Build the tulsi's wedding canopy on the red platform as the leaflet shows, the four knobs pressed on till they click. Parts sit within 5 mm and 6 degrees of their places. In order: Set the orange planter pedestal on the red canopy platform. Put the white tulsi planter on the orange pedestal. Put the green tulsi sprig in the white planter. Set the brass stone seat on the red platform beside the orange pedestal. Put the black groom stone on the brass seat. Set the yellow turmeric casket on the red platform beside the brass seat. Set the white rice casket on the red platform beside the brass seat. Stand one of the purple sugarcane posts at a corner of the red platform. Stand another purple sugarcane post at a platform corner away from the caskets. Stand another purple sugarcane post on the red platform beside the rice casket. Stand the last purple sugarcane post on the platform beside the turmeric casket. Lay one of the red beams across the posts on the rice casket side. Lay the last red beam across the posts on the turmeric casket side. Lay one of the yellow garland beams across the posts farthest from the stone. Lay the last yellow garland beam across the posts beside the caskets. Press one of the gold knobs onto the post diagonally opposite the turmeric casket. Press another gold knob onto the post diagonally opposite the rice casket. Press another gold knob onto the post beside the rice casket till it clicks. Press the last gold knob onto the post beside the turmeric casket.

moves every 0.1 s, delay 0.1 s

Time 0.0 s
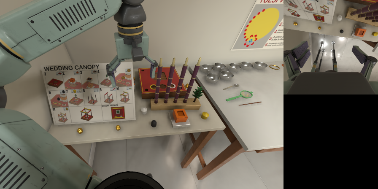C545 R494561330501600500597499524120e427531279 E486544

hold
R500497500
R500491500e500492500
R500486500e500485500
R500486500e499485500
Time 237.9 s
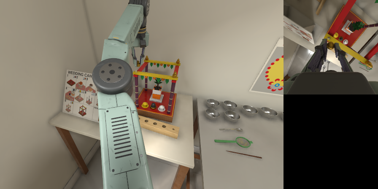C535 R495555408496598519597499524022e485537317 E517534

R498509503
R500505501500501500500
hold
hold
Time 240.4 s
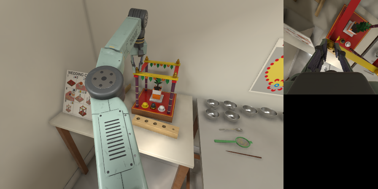C535 R494564410496598520598500521022e478541317 E517534

R500502500
hold
hold
hold
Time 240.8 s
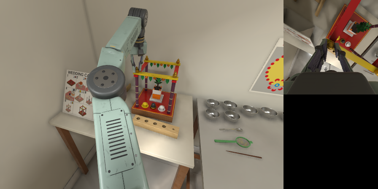C535 R494564410495598520598500521022e479541317 E517534

R500501501
R500501501500500500518
hold
hold
hold
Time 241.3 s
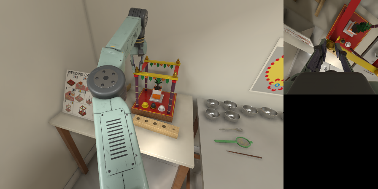C535 R494565410495598520598500521030e479541317 E517534

hold
hold
R500498500
R500491500
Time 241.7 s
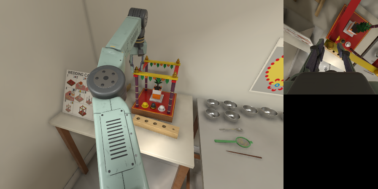C535 R494565410496598520598500521040e479541317 E517534

R499484500499500499500
R498483500496500499500
R497489500495500499500
R499495499e554497508
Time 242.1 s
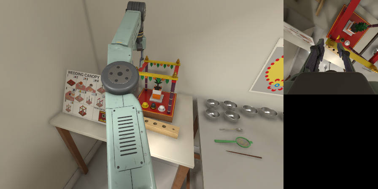C535 R493558410497599516598499521040e493539320 E517534

Re533499504
hold
hold
hold
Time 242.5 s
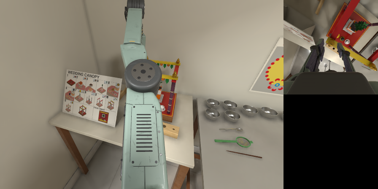C535 R493558410497599515598500521040e502538320 E517534

hold
R500500500500500500460
R500502500499500500500e492500500
R500504500e482501500
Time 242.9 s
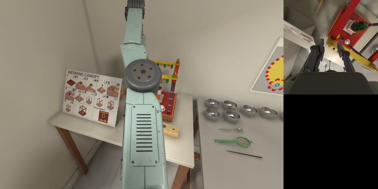C535 R493558410497599515598500521039e502538320 E517534

R499505500e480502500
R499505499e485502500
R500504499499500500500e491502500
R500504500e494502500
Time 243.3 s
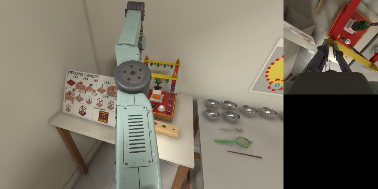C535 R493560410497599514598500521008e495539320 E517534

R500506501e494502501
R499508501499500499500
R499510501
R499512502
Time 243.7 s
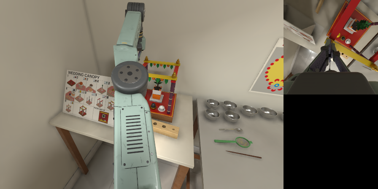C535 R493560409497599513598500521000e492540320 E517534

R499514502498500500500
R499516503
R499517504
R500502503500500500500
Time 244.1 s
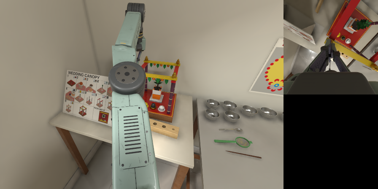C535 R493561409497599513598500521000e491540321 E517534

R499502504499500500500
hold
hold
hold
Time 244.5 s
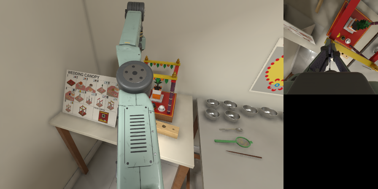C535 R493560409497599513598500521000e496539321 E517534

hold
hold
R499498501501500500500
R499494501503500500500
R500489499505500501500
